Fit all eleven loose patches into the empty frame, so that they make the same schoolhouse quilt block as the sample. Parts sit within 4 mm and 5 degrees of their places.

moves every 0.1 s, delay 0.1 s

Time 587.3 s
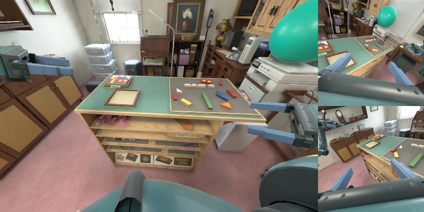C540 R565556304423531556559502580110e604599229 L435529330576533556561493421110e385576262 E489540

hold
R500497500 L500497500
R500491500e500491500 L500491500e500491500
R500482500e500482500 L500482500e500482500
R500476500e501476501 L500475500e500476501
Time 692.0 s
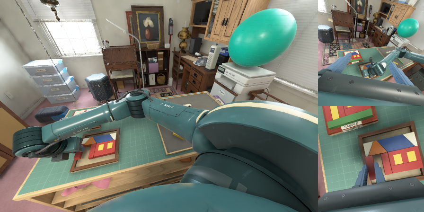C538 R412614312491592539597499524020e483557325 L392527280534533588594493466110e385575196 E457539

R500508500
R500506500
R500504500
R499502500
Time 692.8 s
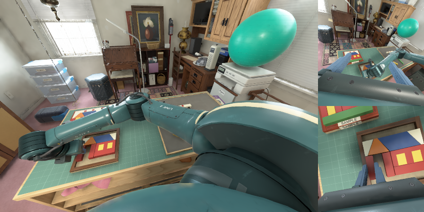C538 R411618312491592539597499524020e483559324 L392527280534533588594493466110e384575196 E457539

R500500500500500500510
R500500500500500500505
hold
hold
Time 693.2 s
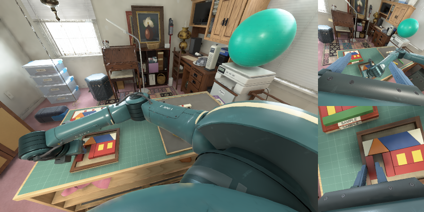C538 R411618312491592539597499524025e483559324 L392527280534533588594493466110e384575196 E457539

R500494500
R500485500
R507475504498497500500
R520469509495494500500
R532470515492491502516
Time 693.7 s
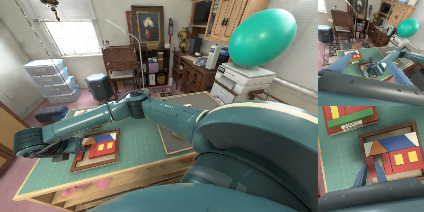C538 R412612312491592538597499526025e484557326 L392527280534533588594493466110e385575197 E457539

R537478516490489505500e551490539
R540487518490488507500e561496537
R544492520492487507500
R547497522495487506500
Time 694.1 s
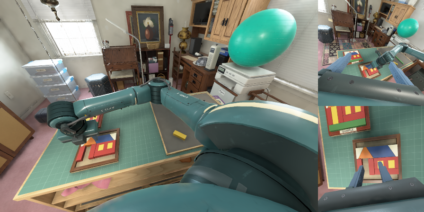C538 R427603319480595524591509539041e504553341 L392528280534533588594493466110e385575196 E457539

R548499523499489503500
R549501522502490499500
R550501522504491496500
R550502521505491495500
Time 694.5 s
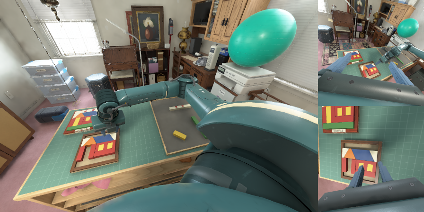C538 R447602328472594517583515554041e531554348 L392528280534533588594493466110e385575196 E457539

R552502520506492494500
R553502519505493494500
R553502517504493493500
R554501515502493491500
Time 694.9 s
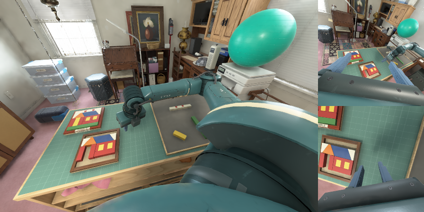C538 R468603336476595521576505564041e553551348 L392528280534533588594493466110e385575196 E457539

R555500512500493489500
R555500509498493489500
R555502505495492490500
R556504501492492490500
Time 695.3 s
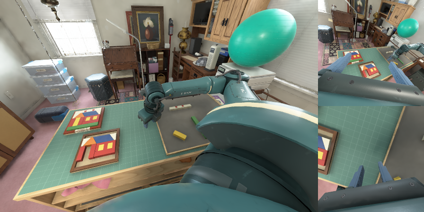C538 R491603341487597520569494572041e573547341 L392528280534533588594493466110e385575196 E457539

R556506497490493491500
R553508494490493493500
R549511491492493496500
R540512491495494497500
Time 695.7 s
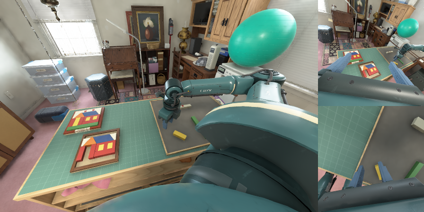C538 R514605340498600506560497580041e590542330 L392528280534533588594493466110e385575196 E457539

R529514492497495498500
R518514495498497499500
R509512497
R502508499
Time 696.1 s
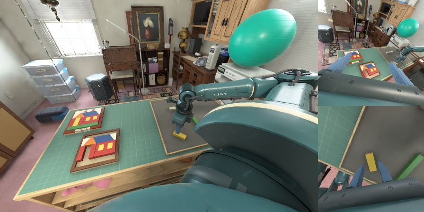C538 R527611337500600500554500584041e599539321 L392528280534533588594493466110e385575196 E457539

R499505500
hold
hold
hold
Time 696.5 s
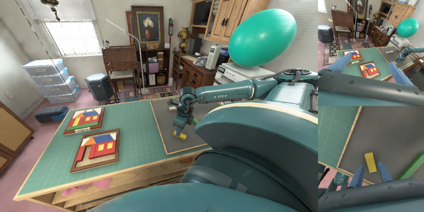C538 R528613337500600500554500584041e599539321 L392528280534533588594493466110e385575196 E457539

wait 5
R501507499
R502513499
R502515499
R500512500
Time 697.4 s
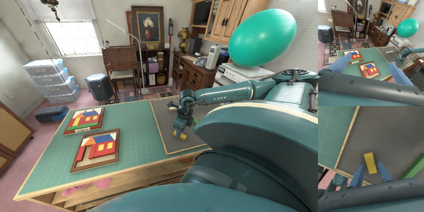C538 R528617336500600500554500584041e599539321 L392528280534533588594493466110e385575196 E457539

R500508500
R500505500
hold
hold
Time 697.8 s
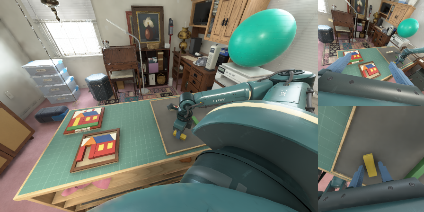C538 R528620336500600500554500584041e598539322 L392528280534533588594493466110e385575196 E457539

R500500500500500500476
hold
hold
hold
hold
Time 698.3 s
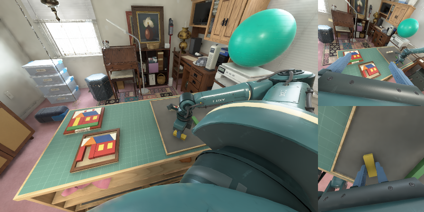C538 R528620336500600500554500584025e598539322 L392528280534533588594493466110e385575196 E457539

hold
hold
R499500500500500500490
hold
R500500500
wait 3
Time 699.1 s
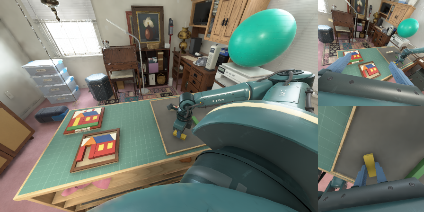C538 R528620336500600500554500584024e598539322 L392528280534533588594493466110e385575196 E457539

R500490500
R497480500
R482472504500503500500
R466470509501506500500
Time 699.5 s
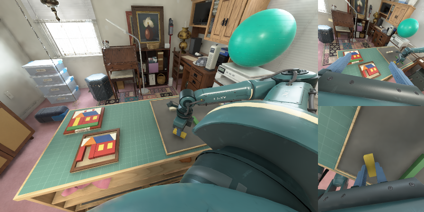C538 R525613337500600500556500583024e597539323 L392528280534533588594493466110e384575197 E457539

R452474511504507502500
R445481509507508504500e461511535
R442487506510509507500e458507533
R441491502511509510500e459507527
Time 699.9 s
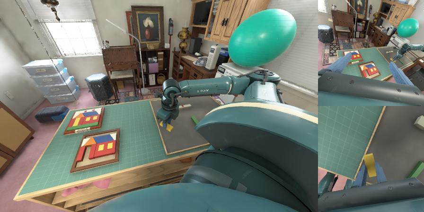C538 R504604341495599509565496576024e582544336 L392528280534533588594493466110e385576196 E457539

R441494498510508512500e458510523
R440496493507508513500e456508521
R441497490503509511500e452509519
R442498487499509510500e449508515
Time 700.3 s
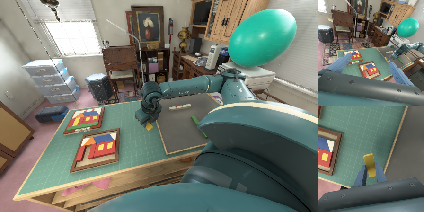C538 R479601339481596521574499567024e562547346 L392527280534533588594493466110e384575197 E457539

R442499483496509508500e446511511
R444499481495509507500e446510507
R445499479494509506500e447509503
R445500478494509505500e446508499
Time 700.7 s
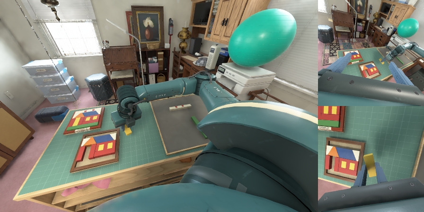C538 R458602332475595519581510557024e545551349 L392528280534533588594493466110e385575196 E457539

R448502476492510500500e442507494
R451503475490511495500e439505489
R455504476489511491500
R459506478490510488500
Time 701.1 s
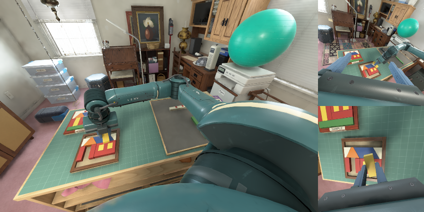C538 R437603323480597511589514543024e521554347 L392528280534533588594493466110e385575196 E457539

R463509480492510488500
R466511481494510489500
R472513485496508492500
R479515489498506496500
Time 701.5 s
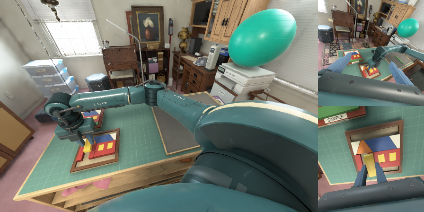C538 R422606314498600501596502528024e497554337 L392528280534533588594493466110e385575196 E457539

R488514494500504499500
R496511498
R500506501
R500503501
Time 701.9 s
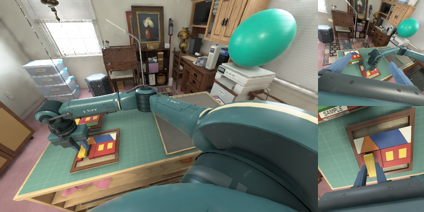C538 R417612312500600501597500524024e490556331 L392528280534533588594493466110e385575196 E457539

hold
R500501500
hold
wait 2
R501503500
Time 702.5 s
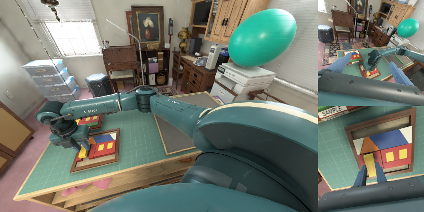C538 R417612312500600501597500524024e490557331 L392528280534533588594493466110e385575196 E457539

R501506500
R501509500
R500511500
R500510500
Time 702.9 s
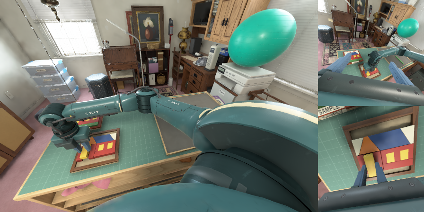C538 R418615312500600501597500524024e490558331 L392528280534533588594493466110e385575196 E457539

R500506500
R500503500
R500502501
hold
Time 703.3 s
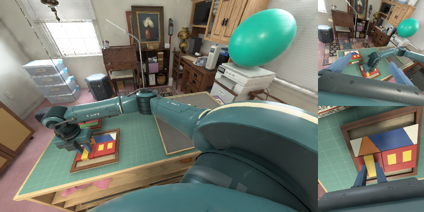C538 R418618312500600501597500524024e491559331 L392528280534533588594493466110e385575196 E457539

hold
hold
R500500500499500500510
R500500500499500500505
hold
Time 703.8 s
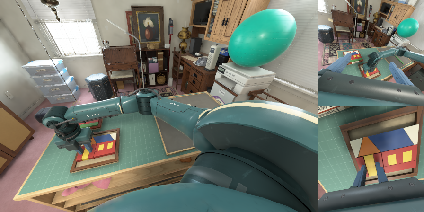C538 R418618313500600500597500524031e491560331 L392528280534533588594493466110e385575196 E457539

hold
R501495500
R501485500
R508476506501503500500
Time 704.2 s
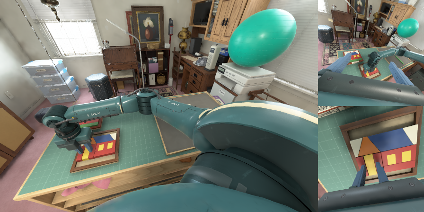C538 R418616313500600500597500524029e491559331 L392528280534533588594493466110e385575196 E457539

R523472517501509502500
R535475526502513505510
R540481530503515507500
R540488530503516509500
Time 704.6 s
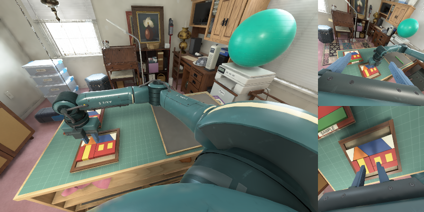C539 R428606320495600503599504511036e500555338 L392528280534533588594493466110e385575196 E457539

R539493530504516510500
R539495530505515510500
R539496530505515509500
R540498531505516509500
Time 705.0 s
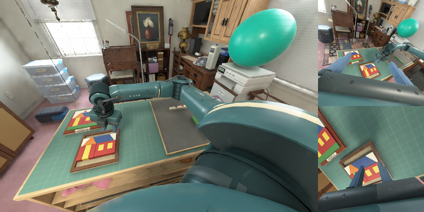C538 R444603332482598512598519489039e523555347 L392528280534533588594493466110e385575196 E457539

R542498532505516507500
R545499533504517505500
R546500533502517503500
R547500532500517501500e547491493
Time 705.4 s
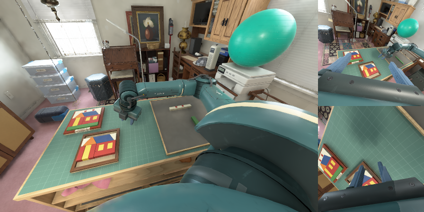C538 R462602346477594523590530468039e546555348 L392528280534533588594493466110e385575196 E457539

R547500532499517500500e544488491
R547500532499517500500
R548500533500517500500
R548500532499517499500
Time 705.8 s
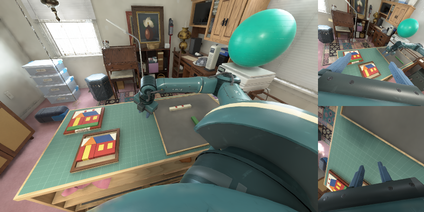C538 R482602359482595527579530447039e565551344 L392528280534533588594493466110e385576196 E457539

R547501531497517499500
R547501531495517498500
R546502529493516497500
R545502527490516497500
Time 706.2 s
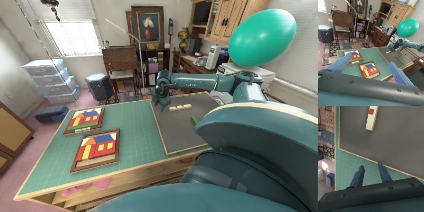C538 R502602372490596525564525428039e579547338 L392528280534533588594493466110e385576196 E457539

R543503526489515498500
R542504525489515498500
R542505525489515498500
R541507525490515498500
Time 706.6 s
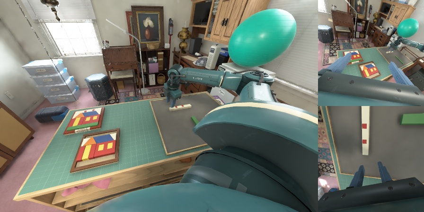C538 R520604383498599511547511412039e584545335 L392528280534533588594493466110e385576196 E457539

R539510524492515499500
R534512521494513500500
R527513517497510500500
R517513511499506499500
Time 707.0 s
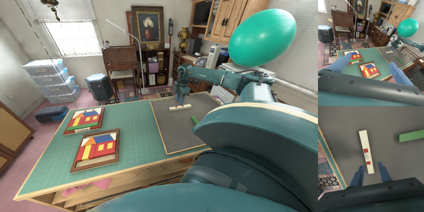C538 R536608392499600500528500404039e584546335 L392528280534533588594493466110e385575196 E457539

R507512506
R501508502501501500500
R500505500
hold
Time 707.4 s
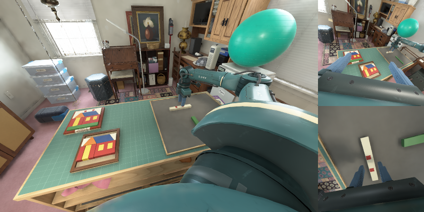C538 R539612395500600500524500403039e584547335 L392528280534533588594493466110e385575196 E457539

hold
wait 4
R499508501500500499500
R499516502
R499518501499500499500
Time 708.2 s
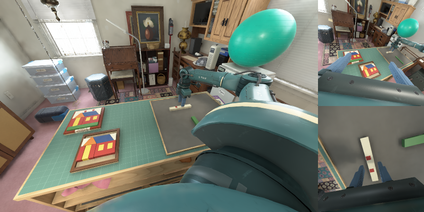C538 R539614395500600500524500403039e583547335 L392528280534533588594493466110e385576196 E457539

R500513500
R500508500
R500505500
hold
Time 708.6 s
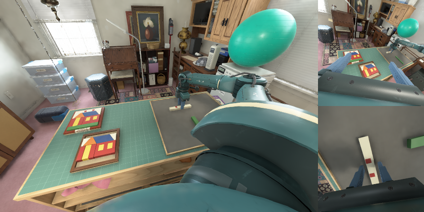C538 R538620395501600499524499403039e582549336 L392528280534533588594493466110e385575196 E457539

hold
R500500500500500500476
hold
hold
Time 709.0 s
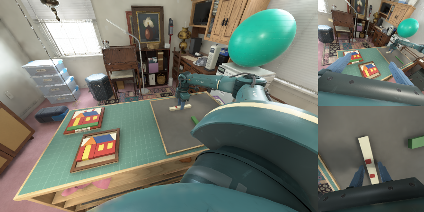C538 R538620395501600499524499403038e582549336 L392528280534533588594493466110e385575196 E457539

hold
hold
hold
hold
R500500500500500500490
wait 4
R500490500
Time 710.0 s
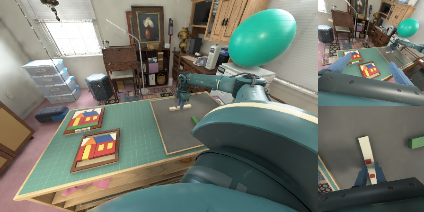C538 R538620395501600499524499403022e582549336 L392528280534533588594493466110e385575196 E457539

R498480499500498500500
R490473495501492500500
R482473491502486500500
R476478489503482500500
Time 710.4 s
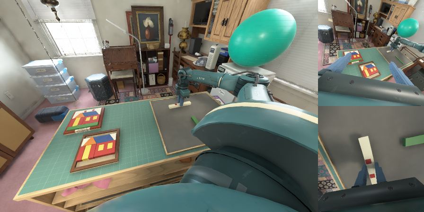C538 R536612394501600501532500405022e582547336 L392528280534533588594493466110e385575196 E457539

R475485489503481500500
R475489489504481500500
R475490490506481500500e499495502
R476492490507481500500
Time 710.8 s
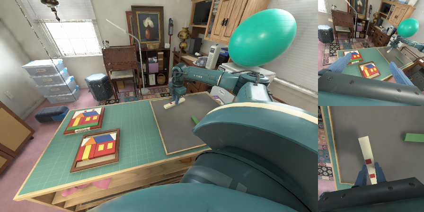C538 R525605389500600506556505417022e582547336 L392528280534533588594493466110e385575196 E457539

R476492490507481501500
R476494490507482500500
R475494490507482500500
R475494490508482500500
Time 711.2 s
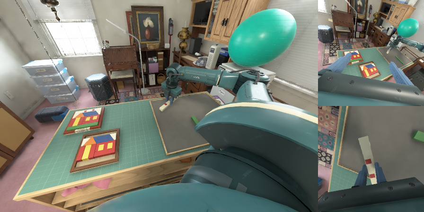C538 R515602385497599517576513436022e581545337 L392528280534533588594493466110e385575196 E457539

R475495490508482500500
R475495490507481499500
R475496489507481499500
R475495489507482499500
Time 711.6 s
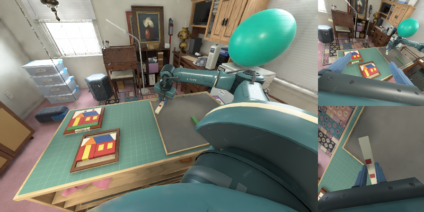C538 R503600380491596527592518464022e579546338 L392528280534533588594493466110e385575196 E457539

R474496488506482499500
R473497488504481498500
R474498488503481497500
R474498488503481497500
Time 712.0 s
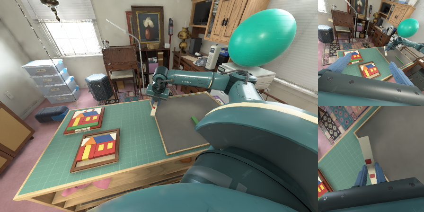C538 R494599376487594530598517488022e575547340 L392528280534533588594493466110e385575196 E457539

R474499487503481497500
R474499487502480496500
R474499487502480496500
R473499487502481496500
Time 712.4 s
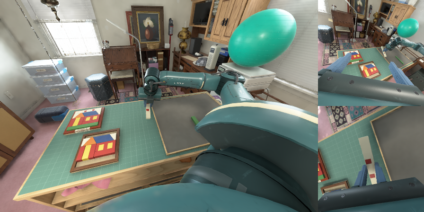C538 R481598370483594529597511521022e566549344 L392528280534533588594493466110e385575196 E457539

R473500487503481497500
R474500487503481497500e480499506
R474500487503481497500
R474500487502481497500
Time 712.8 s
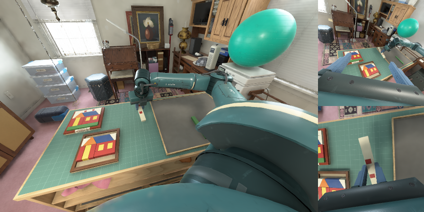C538 R472598365480594528590506544022e559550346 L392528280534533588594493466110e385576196 E457539

R474500487502481496500
R474501486501481496500
R475502486501481495500
R476503486500481494500
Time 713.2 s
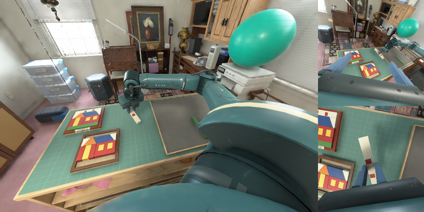C538 R461599359478595524574500567022e549550348 L392528280534533588594493466110e385576196 E457539

R476503487499481494500
R476503487498482494500
R477504486498482493500
R477505486498482493500
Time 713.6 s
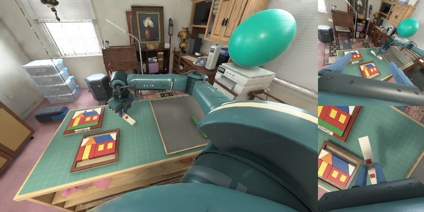C538 R450600353483597516550495586022e534551349 L392528280534533588594493466110e385576196 E457539

R478506487497482493500
R478506487497482493500
R478506487497482493500
R477506487497482494500
